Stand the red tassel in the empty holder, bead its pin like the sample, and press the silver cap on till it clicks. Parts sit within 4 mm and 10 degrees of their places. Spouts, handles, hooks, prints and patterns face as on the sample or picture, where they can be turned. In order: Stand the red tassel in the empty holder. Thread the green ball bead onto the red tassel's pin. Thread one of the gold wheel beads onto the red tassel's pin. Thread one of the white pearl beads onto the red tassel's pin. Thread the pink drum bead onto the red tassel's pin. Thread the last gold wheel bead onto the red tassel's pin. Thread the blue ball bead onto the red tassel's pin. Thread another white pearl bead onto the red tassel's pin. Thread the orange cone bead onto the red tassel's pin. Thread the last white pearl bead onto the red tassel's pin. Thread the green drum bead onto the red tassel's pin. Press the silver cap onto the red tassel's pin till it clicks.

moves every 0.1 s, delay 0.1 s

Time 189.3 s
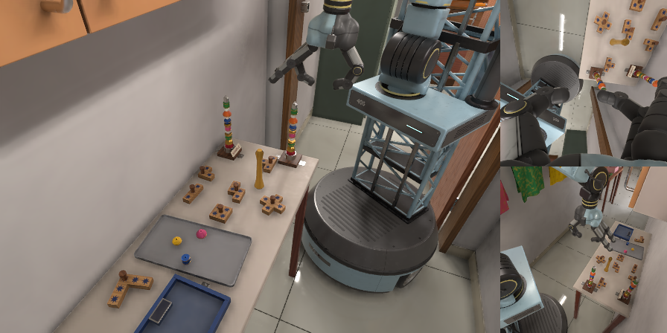C539 R546587437497600501405497530045t500464658i530625657m500533660r470623659e630467502

hold
hold
hold
hold
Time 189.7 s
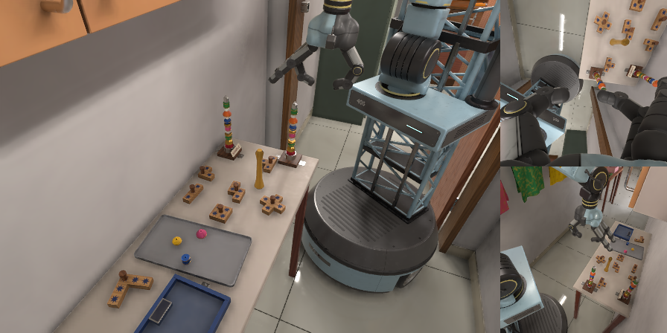C539 R546587437497600501405497530045t500464658i530625657m500533660r470623659e630467502

done
